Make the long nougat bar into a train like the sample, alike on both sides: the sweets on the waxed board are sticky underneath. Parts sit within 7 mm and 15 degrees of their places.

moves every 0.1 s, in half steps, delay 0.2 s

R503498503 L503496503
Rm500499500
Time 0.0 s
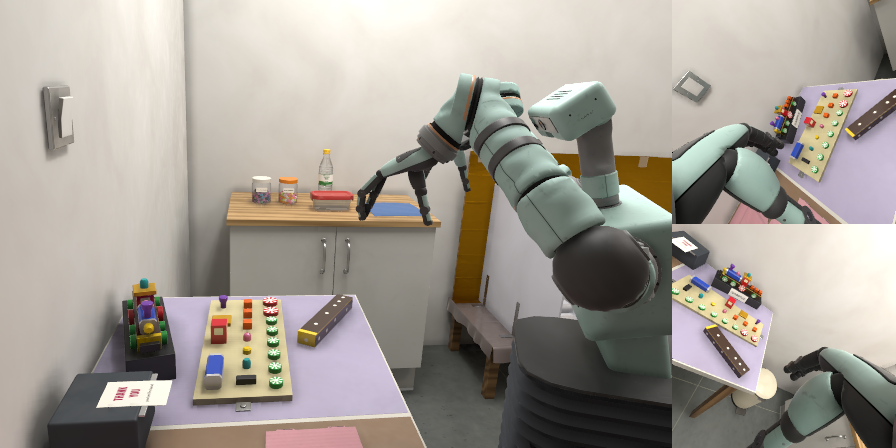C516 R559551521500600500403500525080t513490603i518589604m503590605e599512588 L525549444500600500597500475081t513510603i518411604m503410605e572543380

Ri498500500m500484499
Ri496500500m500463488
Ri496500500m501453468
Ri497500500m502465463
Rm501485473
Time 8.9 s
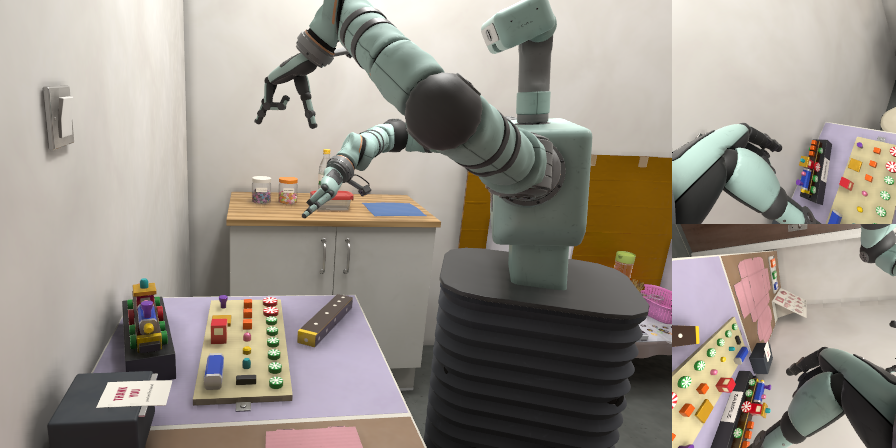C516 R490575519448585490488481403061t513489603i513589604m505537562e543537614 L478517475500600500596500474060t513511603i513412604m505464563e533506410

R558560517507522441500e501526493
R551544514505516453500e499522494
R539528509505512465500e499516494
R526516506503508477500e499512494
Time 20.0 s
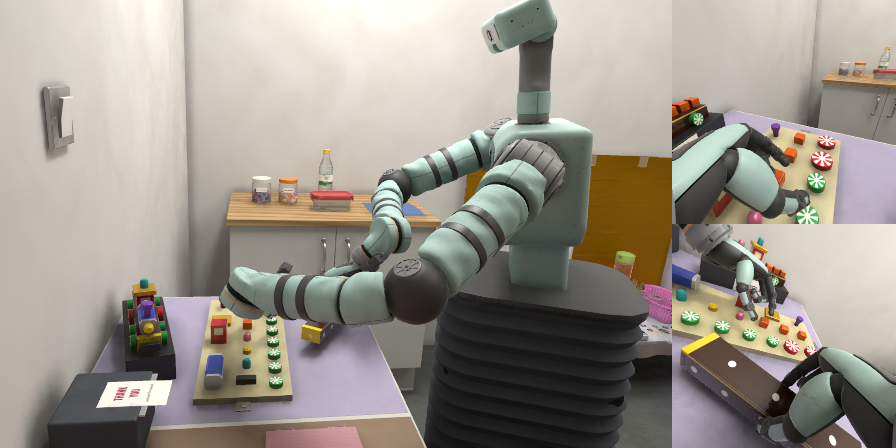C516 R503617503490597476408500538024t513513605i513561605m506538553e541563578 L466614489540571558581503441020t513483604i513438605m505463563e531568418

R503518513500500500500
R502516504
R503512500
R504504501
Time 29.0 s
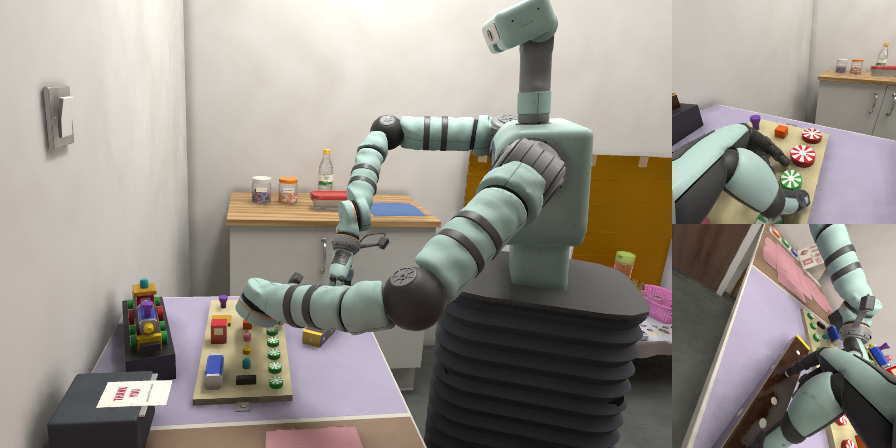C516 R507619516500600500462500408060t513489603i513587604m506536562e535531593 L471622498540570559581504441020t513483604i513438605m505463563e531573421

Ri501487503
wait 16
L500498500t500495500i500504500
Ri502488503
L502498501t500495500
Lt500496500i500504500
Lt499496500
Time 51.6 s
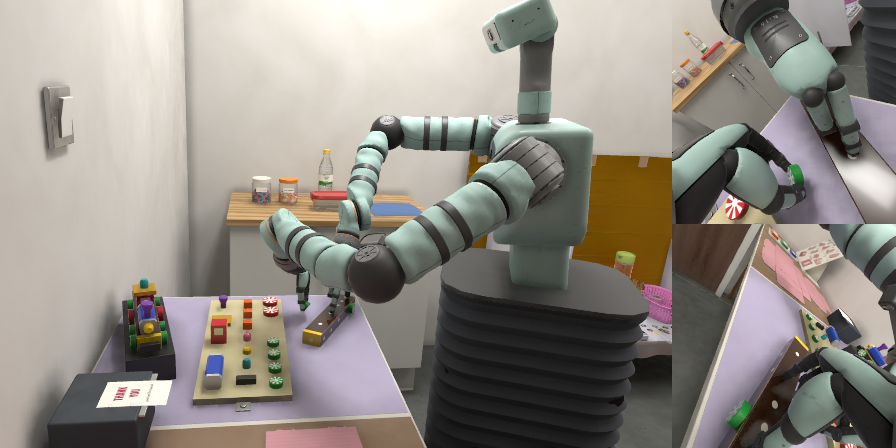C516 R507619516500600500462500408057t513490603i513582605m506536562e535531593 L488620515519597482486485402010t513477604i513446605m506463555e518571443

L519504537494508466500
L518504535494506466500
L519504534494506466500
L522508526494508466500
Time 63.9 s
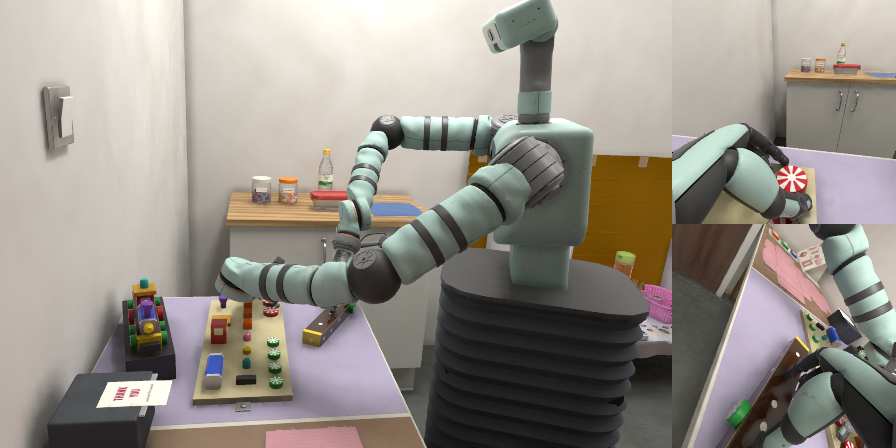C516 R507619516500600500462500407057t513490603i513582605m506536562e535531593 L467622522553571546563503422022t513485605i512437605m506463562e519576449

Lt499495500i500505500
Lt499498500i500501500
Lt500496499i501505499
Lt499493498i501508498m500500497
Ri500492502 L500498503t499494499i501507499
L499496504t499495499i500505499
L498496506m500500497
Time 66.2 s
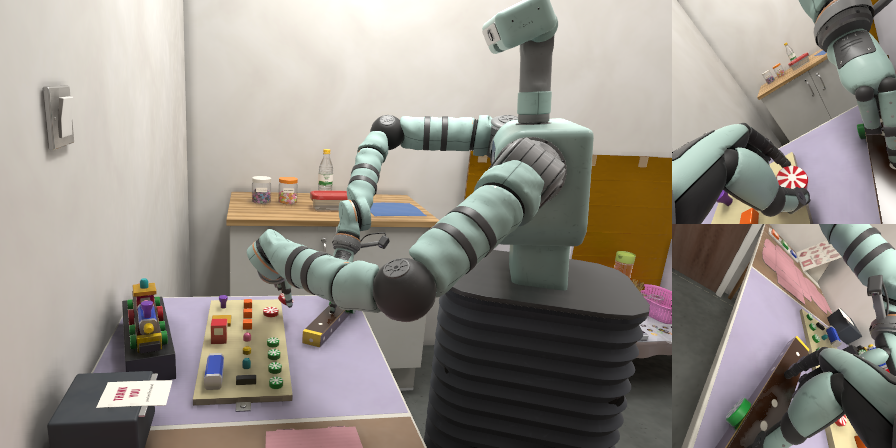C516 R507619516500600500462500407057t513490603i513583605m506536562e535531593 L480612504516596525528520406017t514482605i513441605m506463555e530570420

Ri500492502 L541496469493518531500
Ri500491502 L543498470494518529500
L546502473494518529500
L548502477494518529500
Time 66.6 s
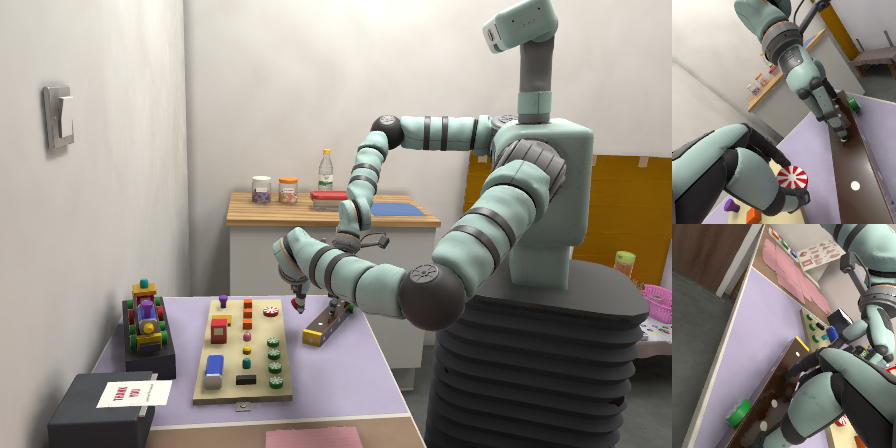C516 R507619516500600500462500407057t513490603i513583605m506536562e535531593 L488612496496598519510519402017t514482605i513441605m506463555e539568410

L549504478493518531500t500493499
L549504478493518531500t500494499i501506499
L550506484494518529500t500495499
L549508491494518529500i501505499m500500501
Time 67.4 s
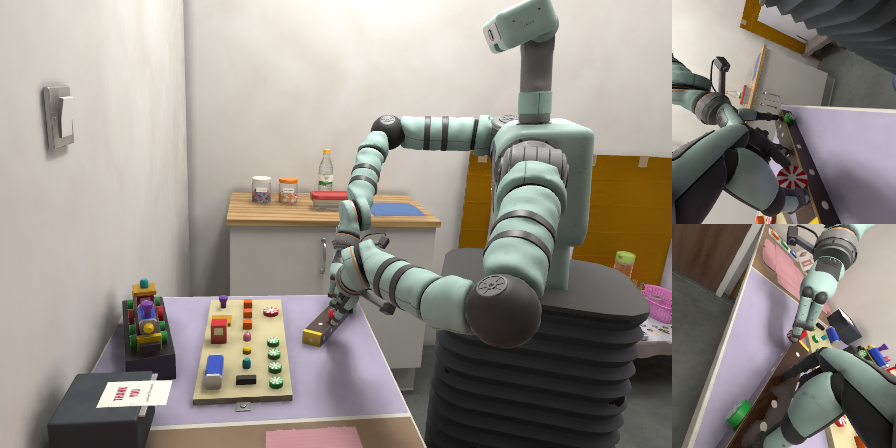C516 R507619516500600500462500407057t513490603i513582606m506536562e535531593 L507615489456588516477506403017t514482605i513441605m506463556e558568400

L529524553493518531500
L521524553493516531500e524566543
L505520538495514525500e514546533
L492514519497510516500e500520518
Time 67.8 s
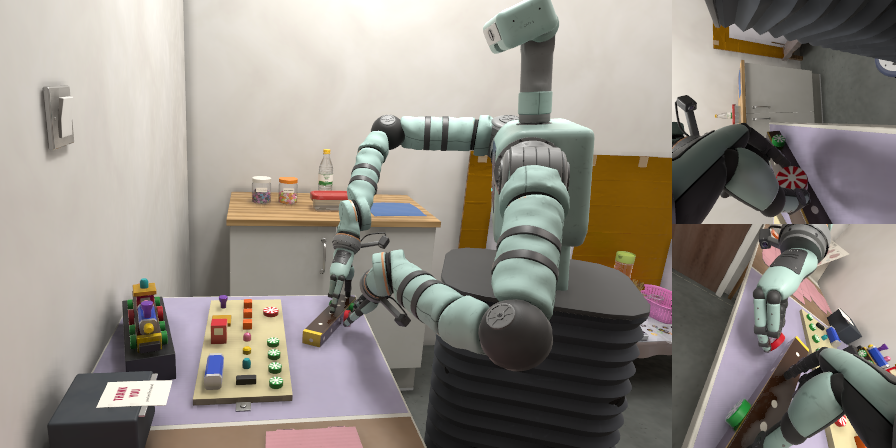C516 R507619516500600500462500407057t513490603i513582606m506536562e535531593 L514620499439577519464495407017t514482605i512441605m506463557e563581407

L491508508e494506508
hold
hold
hold
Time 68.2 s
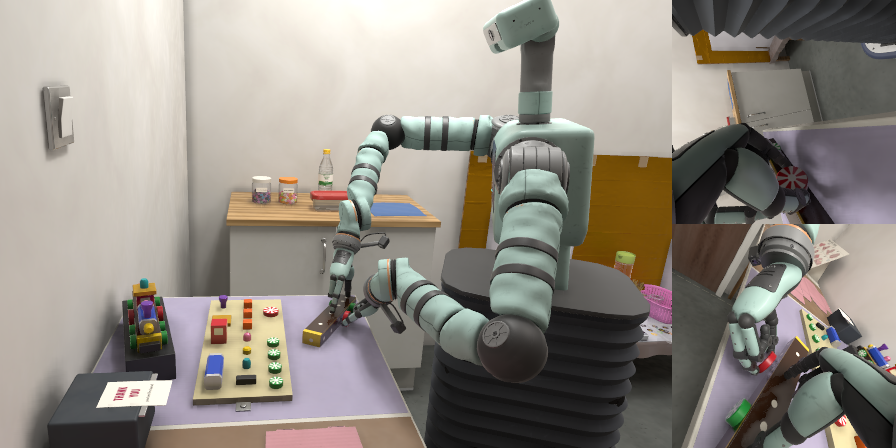C516 R507619516500600500462500407057t513490603i513582606m506536562e535531593 L513623503433571522460490409017t514482605i512441605m506463557e563584409

hold
hold
L500498500
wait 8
L496498502
L492498504
L489496507
L489496507
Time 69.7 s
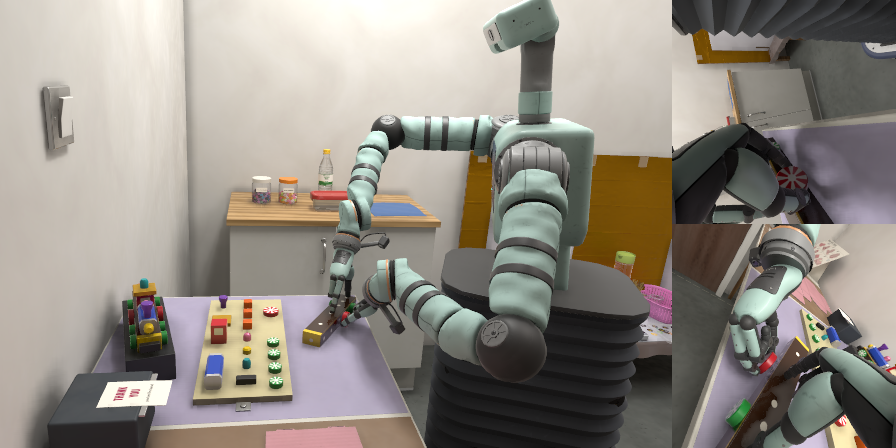C516 R507619516500600500462500407057t513490603i513582606m506536562e535531593 L512623503433571522460490409017t514482605i512441605m506463557e562584409

L491498505
L495498503
Lt498495499
Ri501492501 L496500502
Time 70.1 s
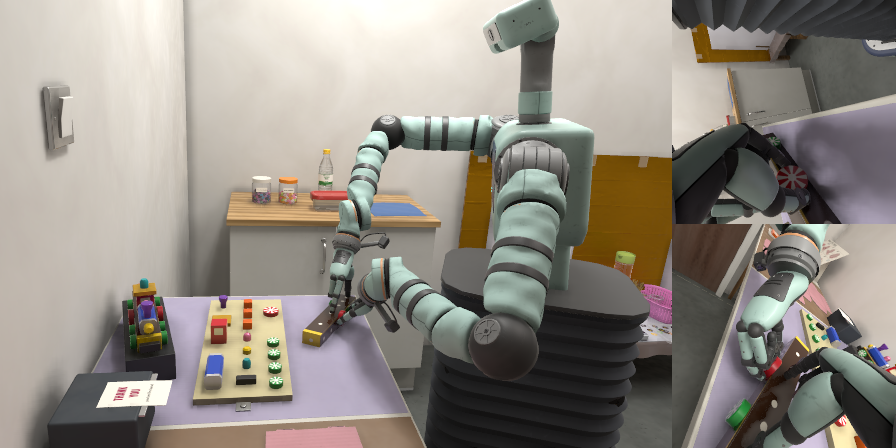C516 R507619516500600500462500408057t513490603i513582606m506536562e535531593 L510622504433571522460490409017t514482605i512442605m506463557e561584410

Lt498494499i501506499
Lm500500499
Ri502491502 Lt498493499i501507499
Lm500500498
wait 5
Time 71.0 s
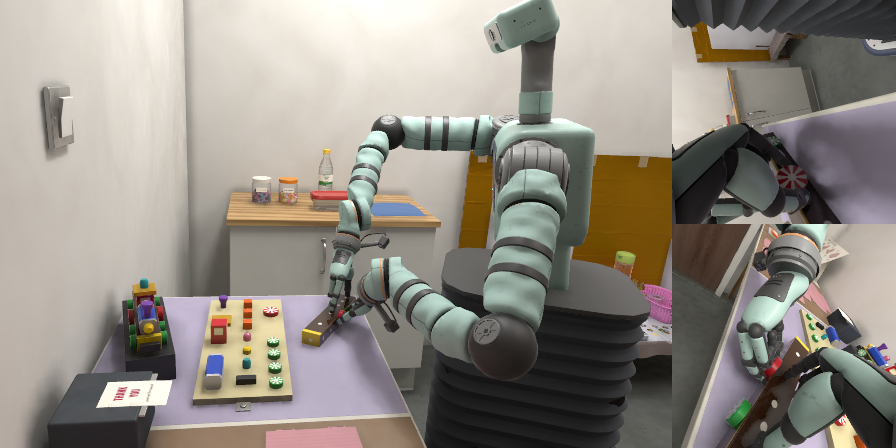C516 R507619516500600500462500408057t513490603i513582606m506536562e535531593 L510622504433571522460490409018t514482605i513441606m506463555e561584410

L499498502t499495499i501505499
L500498500t499498500i500502500
Ri502492501 Lt500501500i500499500
Lt500502500i500499500
L502498501t500502500i500498500
L503498500t500503500i500498500
L510492498t499507500i500493500m500500502
L517482496t499506500m500500504
L524470486500498500500t499503500m500500505
Ri500492502 L524462474501494498500m499500505
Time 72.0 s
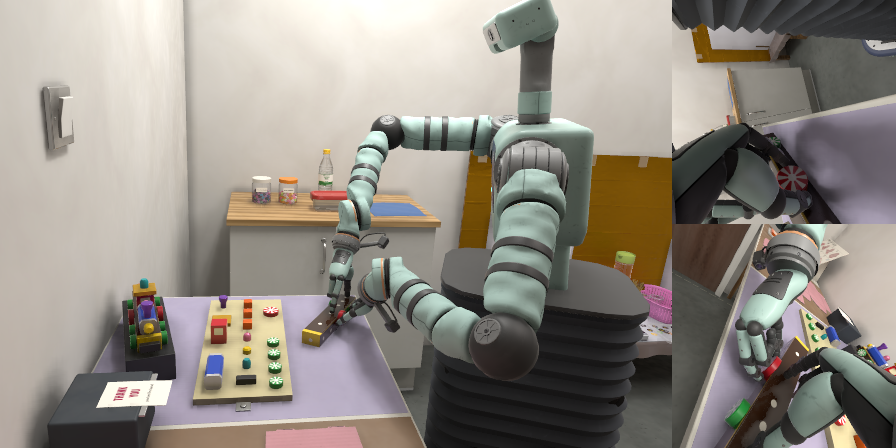C516 R507619516500600500462500408057t513490603i514582605m506536562e535531593 L511622504433571522460490409026t514488605i513435606m506463556e562583409

L499468448503492497500
L466478431505490497500
L434478445505486497500m500500501e480444471
L415470471504484495500e459470497
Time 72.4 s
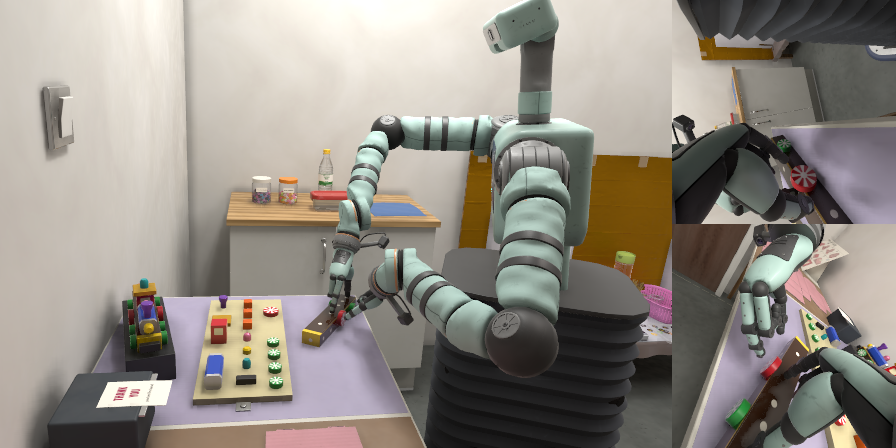C516 R507619517500600500462500408057t513490603i513583606m506536562e535531593 L512615495433572520464492407029t513489605i513433606m505463561e564572400

L406470498505486494500e445492517
L405476518505486494500
Ri501493501 L413484540505486497500
L422492557505486497500
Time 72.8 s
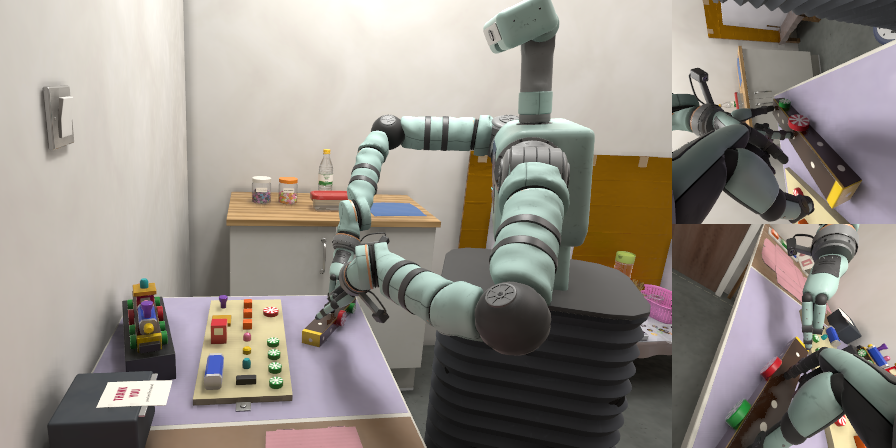C516 R507619516500600500462500408057t513490603i513582606m506536562e535531593 L494610490434574516474497404029t513489605i513433606m505463562e553569402

Ri501494501 L430500569504486495500
L435504573504486495500
L449502562503488497500
L466500544501492498500
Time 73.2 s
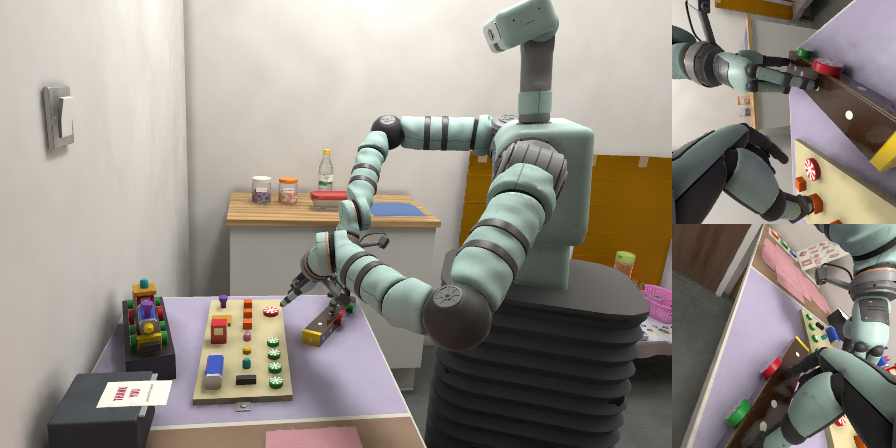C516 R507619516500600500462500408057t513490603i513582606m506536562e535531593 L476609502436576511484501401029t513489605i513433606m505463562e539578418

L484500526503496500500
hold
Ri500493501
hold
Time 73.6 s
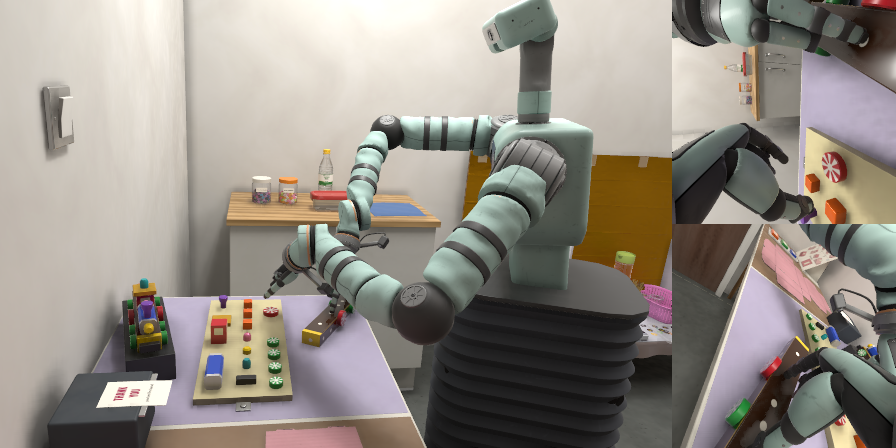C516 R507619517500600500462500408057t513490603i513583605m506536562e535531593 L469610510437577510489504401029t513489605i513433606m505463562e535580424

hold
Ri501492501
hold
Ri501492502
Ri501491502
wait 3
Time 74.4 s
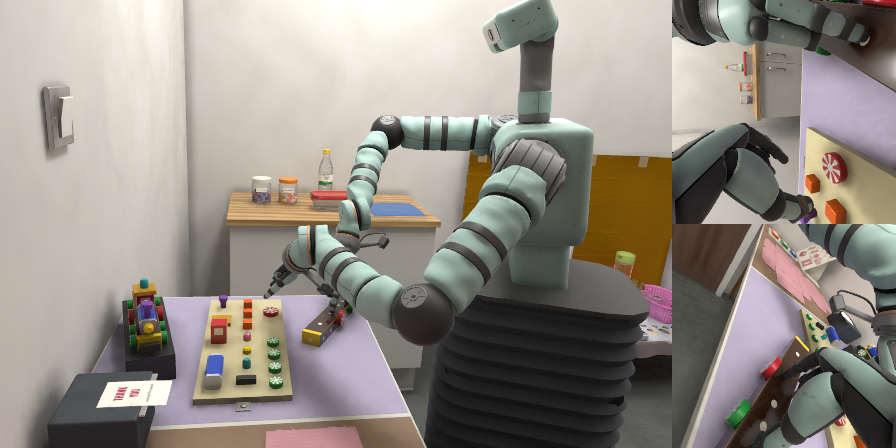C516 R507619516500600500462500408057t513490603i513582606m506536562e535531593 L469610510436576510489504401029t513489605i513433606m505463562e536580424

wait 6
Ri500492501
hold
L502506501
L502516501e508514506
L503530500
L504540501
L504538501
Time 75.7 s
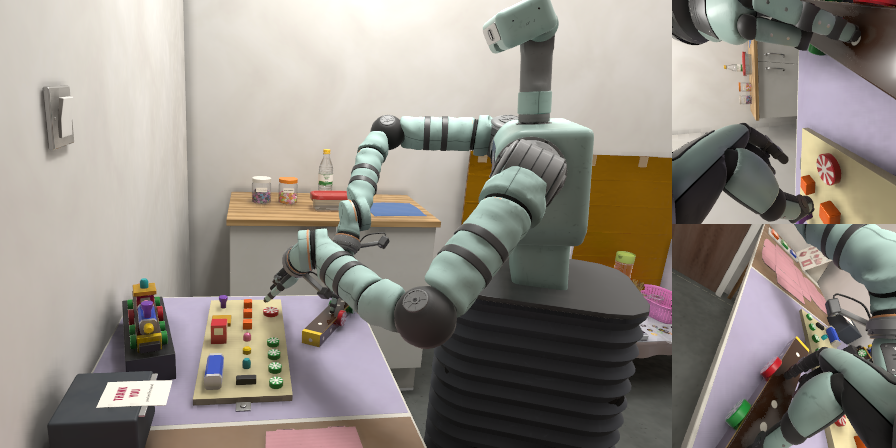C516 R507619516500600500462500408057t513490603i513582605m506536562e535531593 L470614510436576510489504401029t513489605i513433606m505463562e537582425

L504528501
Ri501492502 L503518500
L502512501
L502506501
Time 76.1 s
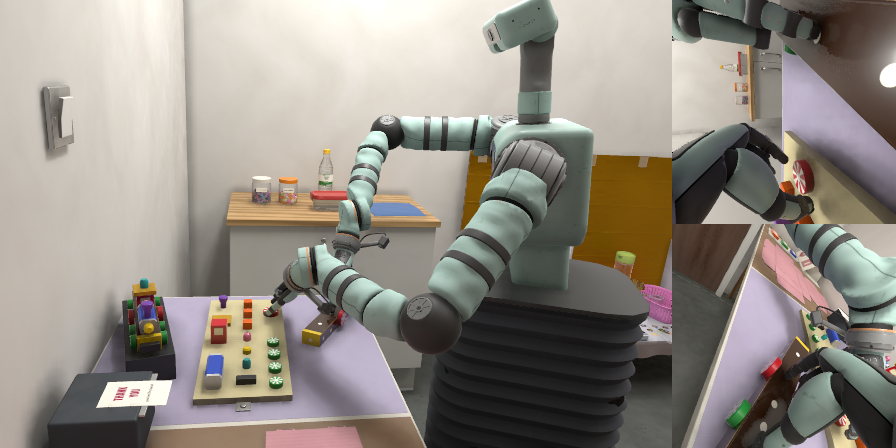C516 R507619516500600500462500408057t513490603i513582605m506536562e535531593 L470621510436576510489504401029t513489605i513433606m505463562e539585426

hold
Ri501492501 Lt500499500
hold
Ri501493501
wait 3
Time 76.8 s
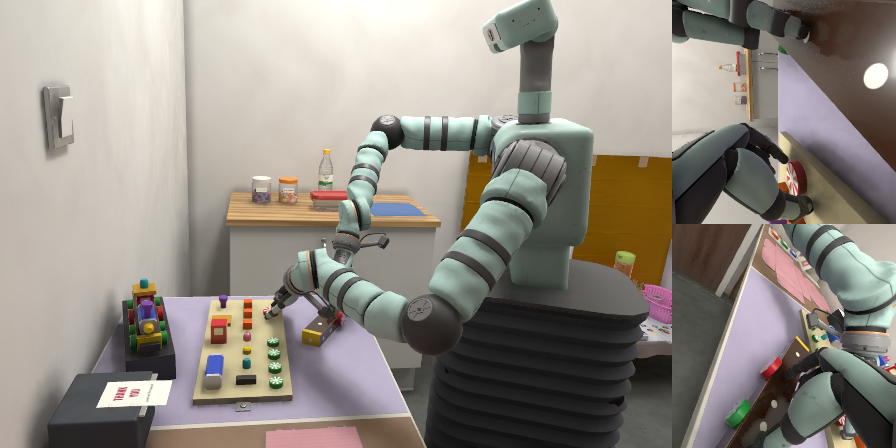C516 R507619516500600500462500408057t513490603i513582606m506536562e535531593 L470622510436576510489504401028t513489605i513433606m505463562e539585426

Ri501492502
hold
hold
Ri501492501
hold
Ri501493501
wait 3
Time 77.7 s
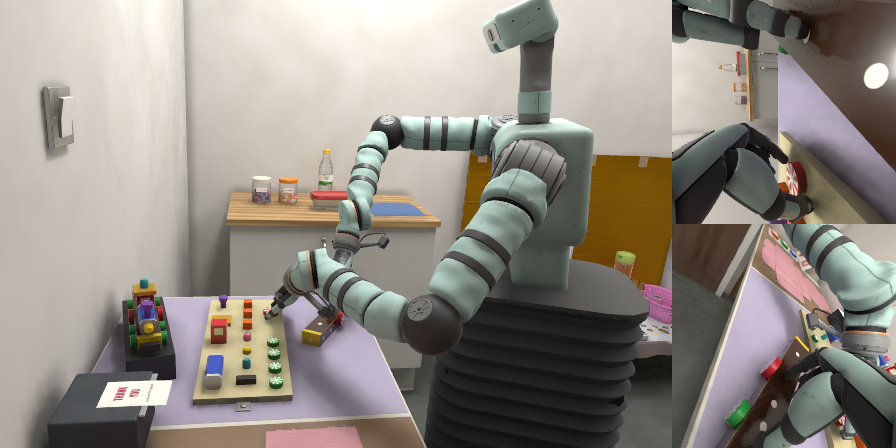C516 R507619516500600500462500408057t513490603i513582605m506536562e535531593 L470622510436576510489504401028t513489605i513433606m505463562e539585426

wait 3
Lt500496500i500504500
Ri501492501 Lt500495500i500505500
Lt500495500i500505500
Lt500495500i500507500
Lt500496500i500507500
Lt500501500i500507500
Lt500498499i500504499
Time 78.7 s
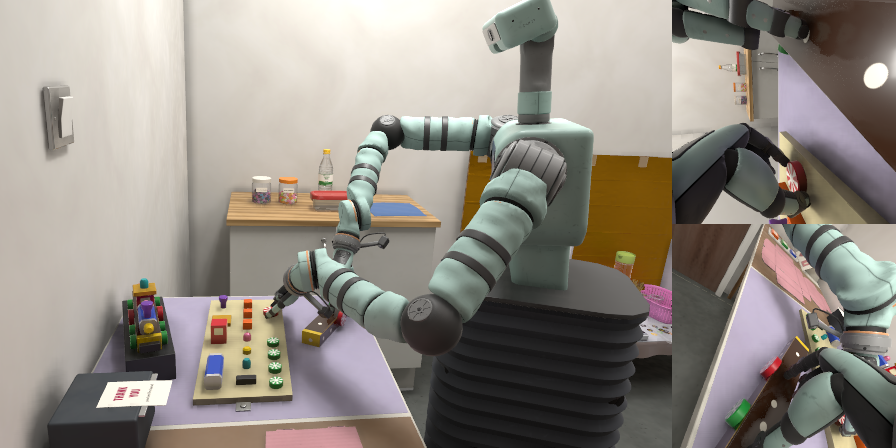C516 R507619516500600500462500408057t513490603i513582605m506536562e535531593 L470622510436576510489504401019t513483605i513440606m505463562e539585426

Lt501494499i501507498m500500499
Lt501491499i501508498m500500497
hold
Lt500492499m500500497
Li501508498m500500497
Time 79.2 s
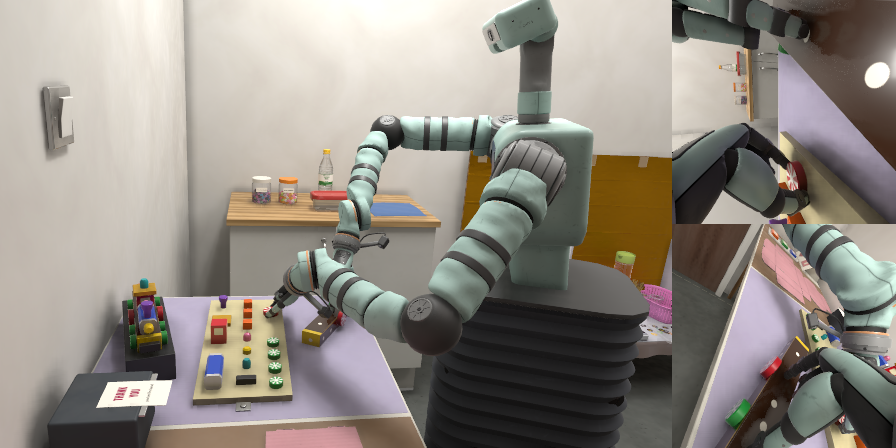C516 R507619516500600500462500408057t513490603i513582605m506536562e535531593 L470622510436576510489504401017t513483605i513442606m505463560e539585426

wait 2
Lm500500497
hold
L502498501
L502498504
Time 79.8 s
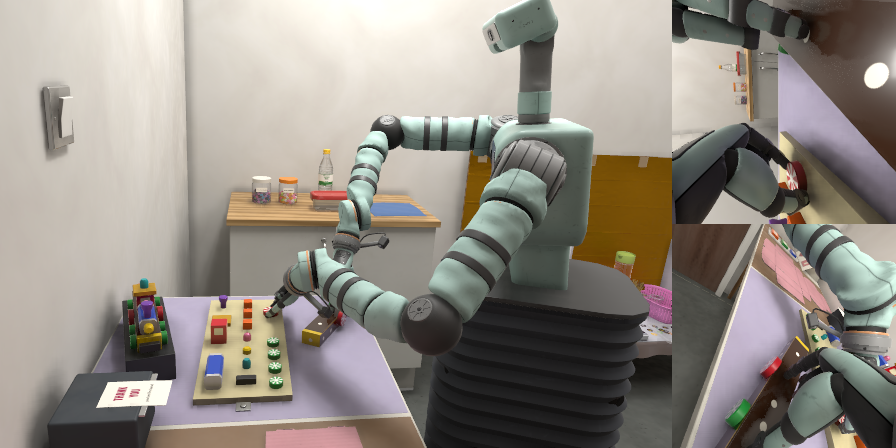C516 R507619516500600500462500408057t513490603i513582605m506536562e535531593 L470622510436576510489504401017t513482605i513442606m505463555e539585426

L502496507
L501494508
L502492510
L502486507498500496500
L500480503496502489500
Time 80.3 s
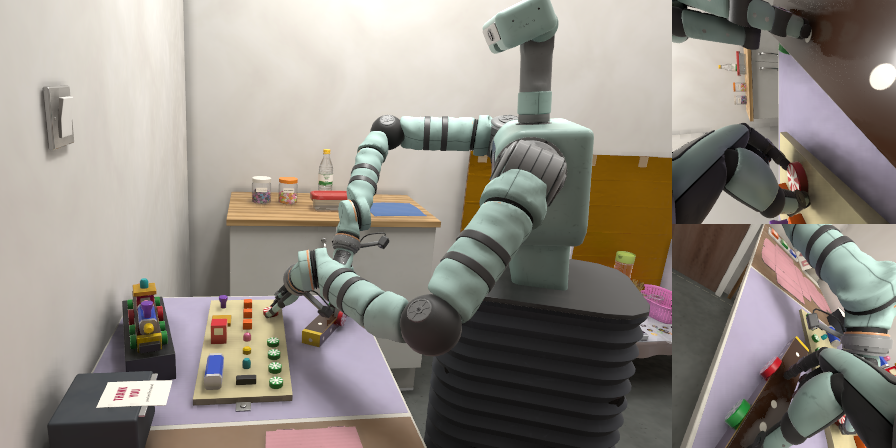C516 R507619516500600500462500408056t513490603i513582605m506536562e535531593 L470622510436577510489504401018t513484605i513444605m505463554e539586427

L500476503494502479500
L502476501490502471500
L507480504488504467500
L513484503490504465500
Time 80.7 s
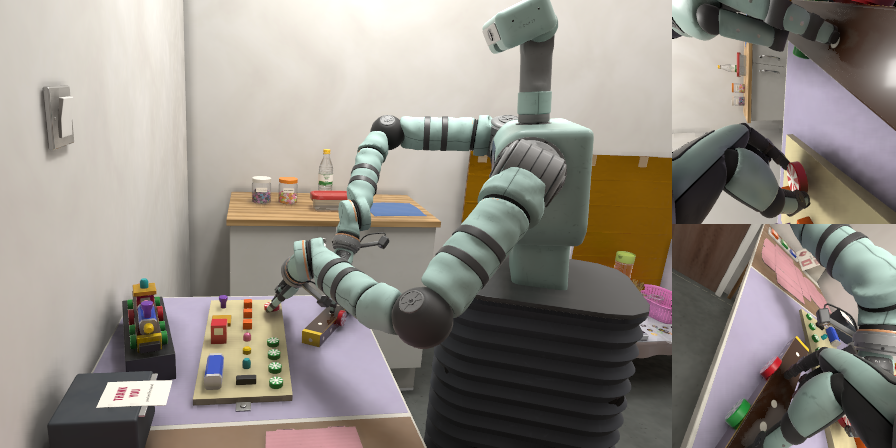C516 R507619516500600500462500408057t513490603i513582605m506536562e535531593 L471618511445584507489501401018t512484605i513443605m505463554e532580428

Ri500492502 L517488501490502465500
L519490502490502465500
L520492504488504467500
L520494504488504467500
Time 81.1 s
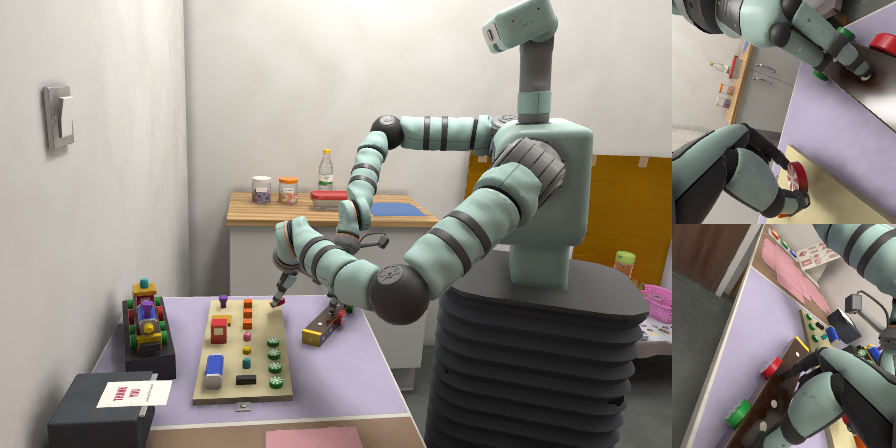C516 R507619516500600500462500408057t513490603i513582605m506536562e535531593 L474616511469595501486497401018t512484605i513443605m505463554e524573430

L520494504490502465500
L520494504490502465500
L517494504491504467500
L517496504490504468500
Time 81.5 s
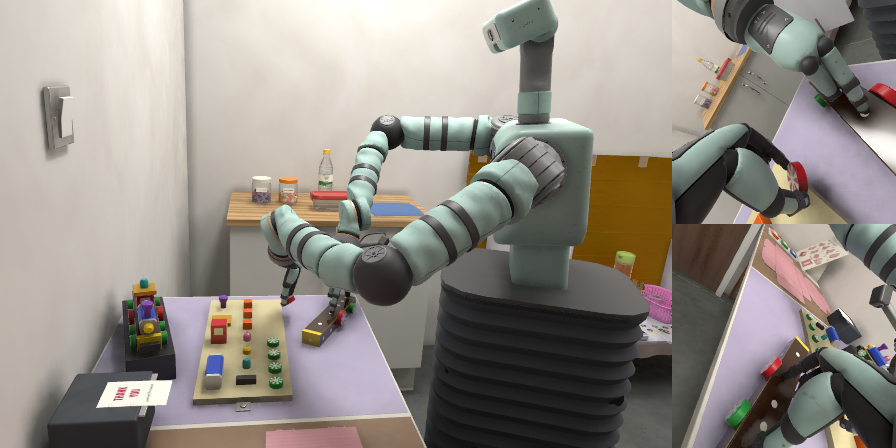C516 R507619516500600500462500408057t513490603i513582606m506536562e535531593 L479615512494600494483493402018t512484605i513443605m505463554e519568435

L517500504488502467500
Ri501493501 L516504503490502465500
L516508503490504465500
L516512503488504467500t501492498i500506499m500499500
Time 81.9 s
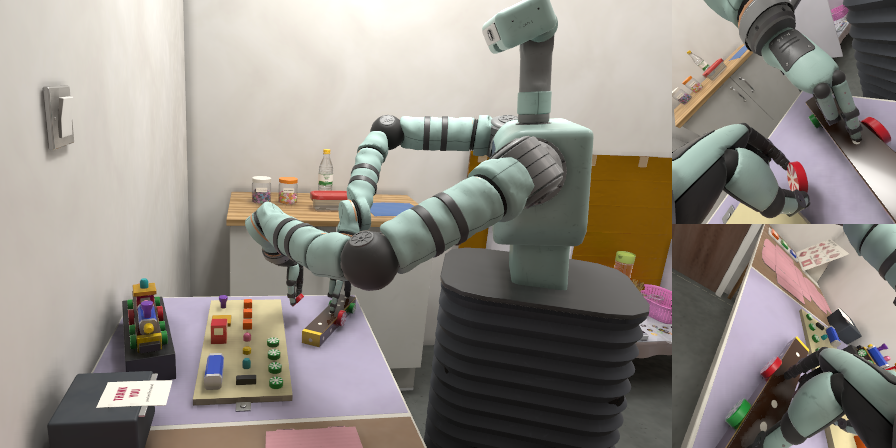C516 R507619516500600500462500408057t513490603i513582606m506536562e535531593 L484615512519597486478490403018t512484605i513443605m505463554e514565442

L513514503488502467500
L513516503488502467500
L514516501488504467500
L516514500490504468500
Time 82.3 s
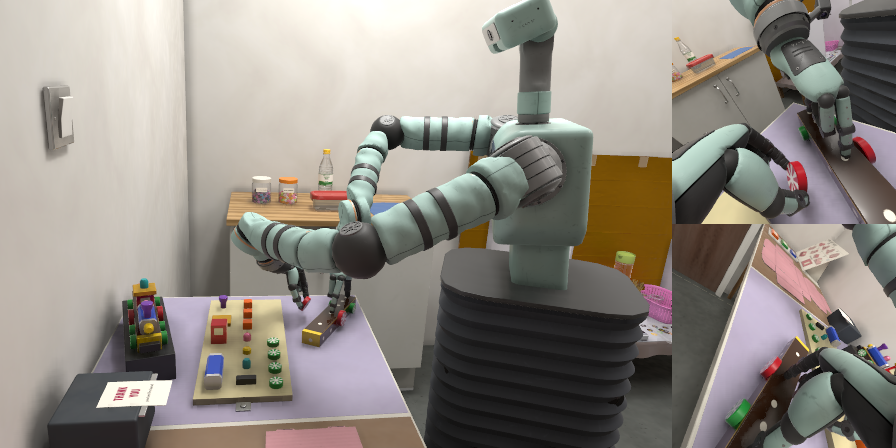C516 R507619516500600500462500408057t513490603i513582605m506536562e535531593 L488618512543588478473489404018t513483604i512442606m505463554e512565453

L515514497490502468500
Ri501492502 L514514496489502470500
L513510497491502477500
L511504496494502485500
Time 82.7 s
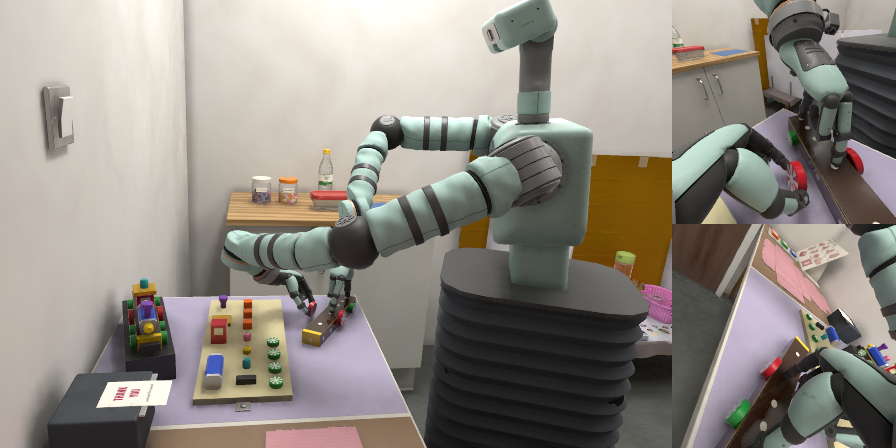C516 R507619516500600500462500408057t513490603i513582605m506536562e535531593 L491622512563572470468489406018t513483604i512442606m505462554e511566467

L507500498498502493500
Ri500492501
Ri500493501
hold
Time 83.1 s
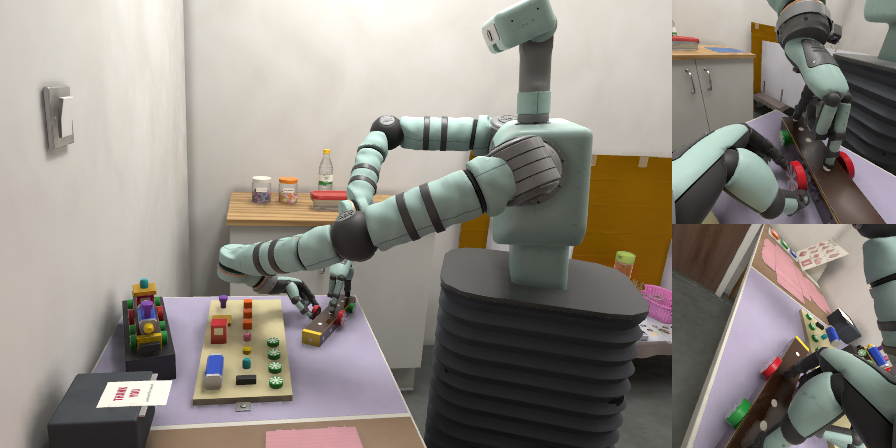C516 R507619517500600500462500408057t513490603i513582606m506536562e535531593 L493623511569564467466489407018t513483604i512442606m505462554e512566473

hold
hold
Ri501494501 L504496498
hold
hold
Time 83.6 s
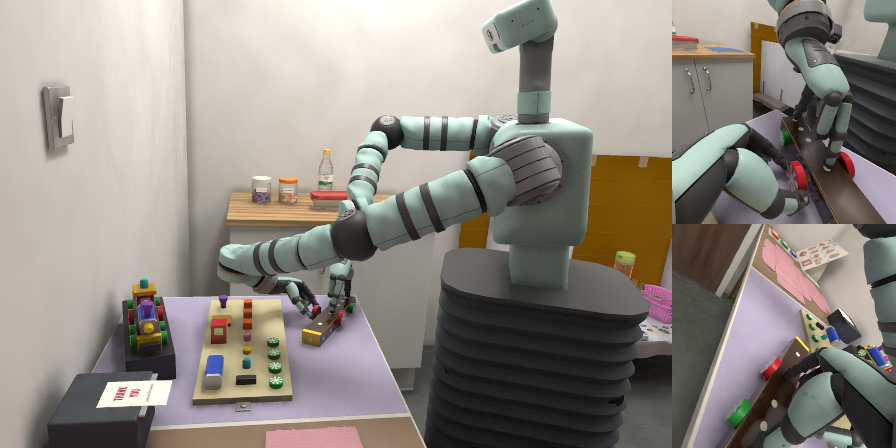C516 R507619517500600500462500408057t513490603i513583606m506536562e535531593 L493623511569564467466489407018t513483604i512442606m505462554e512566473

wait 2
Ri500493501
hold
Ri500492502
Ri501492502
hold
Ri501492501 L506498499e505508504
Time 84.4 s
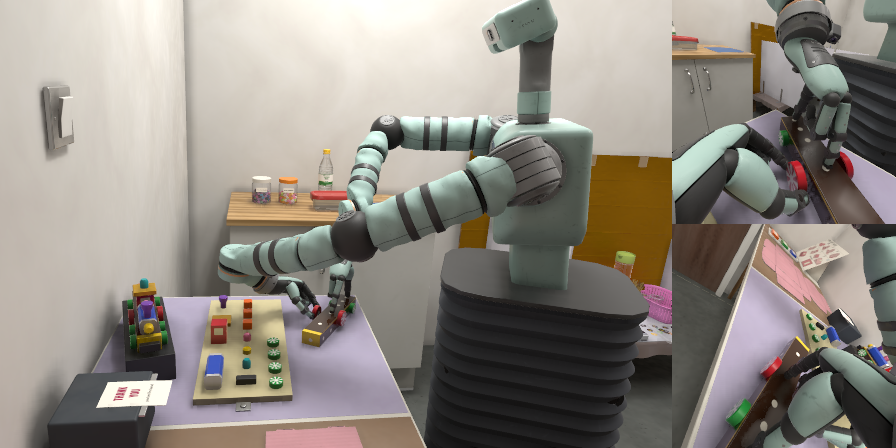C516 R507619517500600500462500408057t513490603i513583606m506536562e535531593 L493623511569564467466489407018t513483604i512442606m505462554e512566472

L508498499e507512495
L513498497e504512485
L515498494e504512480
L514496496e505512481
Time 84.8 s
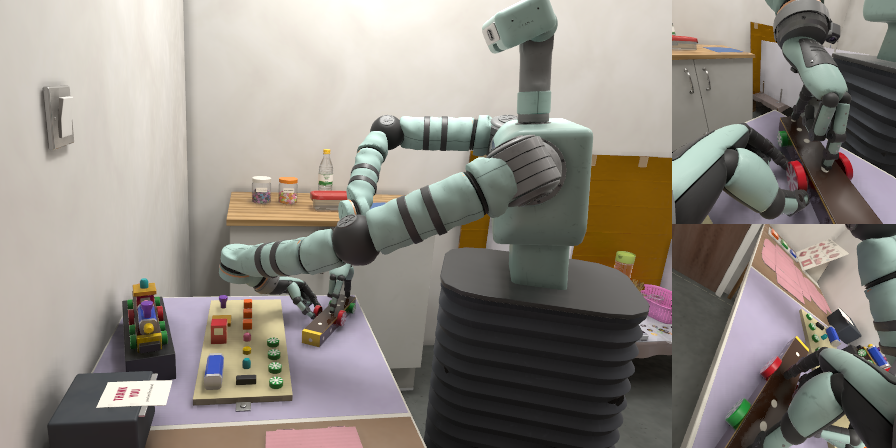C516 R507619517500600500462500408057t513490603i513583605m506536562e535531593 L494623511569565467466489407018t513483604i512442606m505462554e513568470

L511496496
L510498498
Ri500492502
hold
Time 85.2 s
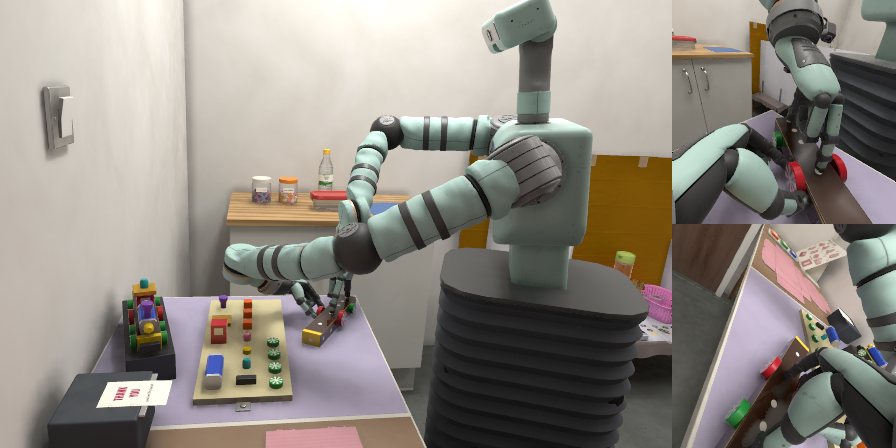C516 R507619516500600499462499408057t513490603i514582605m506536562e535531593 L496623510569565467466489407018t511483604i512442606m505462554e513570466

hold
Ri500492501
hold
Ri499493501
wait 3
Ri500494501
hold
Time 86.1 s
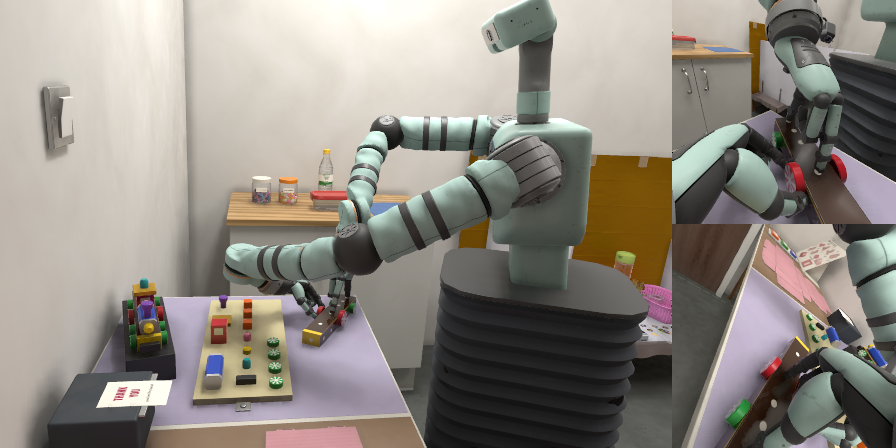C516 R507619516500600500462500407057t513490603i513583606m506536562e535531593 L496623510569565467465489407018t511483604i512442605m505462554e514570466

hold
hold
Ri499494501
Lt504493499i501508498
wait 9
Lt505492500
hold
hold
hold
hold
hold
hold
L504498498t504495499i501505499
Lt501498500i500501500
L501498498t500501500i500499500
Lt500502500i500499500
Lt500502500i500499500
L500498500t500503500i500498500
